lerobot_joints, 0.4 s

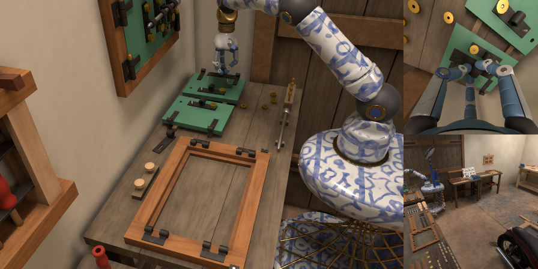R joints 9 45 -35 70 30 76 -45, 553 -244 920, -1 10 -99, 100 0 -1, 9, tips 0 -7 145, 16 8 146, -12 5 146. Torso joints 464. Base. Camera 275 882 1557, 24 -73 -64, -95 -30 -1
{"j1.pos": 8.9, "j2.pos": 45.4, "j3.pos": -35.3, "j4.pos": 70.2, "j5.pos": 29.6, "j6.pos": 76.4, "j7.pos": -44.8, "grip.pos": 6, "thumb_x.pos": 0.0, "thumb_y.pos": -6.6, "thumb_z.pos": 145.4, "index_x.pos": 16.0, "index_y.pos": 8.2, "index_z.pos": 145.7, "middle_x.pos": -12.0, "middle_y.pos": 5.3, "middle_z.pos": 145.6, "t1.pos": 464.0, "forward.pos": 0.0, "left.pos": 0.0, "turn_left.pos": 0.0}

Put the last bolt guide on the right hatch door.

{"j1.pos": 18.1, "j2.pos": 57.8, "j3.pos": -33.1, "j4.pos": 49.8, "j5.pos": 30.8, "j6.pos": 81.3, "j7.pos": -44.3, "grip.pos": 0, "thumb_x.pos": 0.0, "thumb_y.pos": 0.4, "thumb_z.pos": 141.4, "index_x.pos": 7.0, "index_y.pos": 0.2, "index_z.pos": 140.7, "middle_x.pos": -1.8, "middle_y.pos": -2.2, "middle_z.pos": 138.9, "t1.pos": 464.0, "forward.pos": 0.0, "left.pos": 0.1, "turn_left.pos": 0.0}
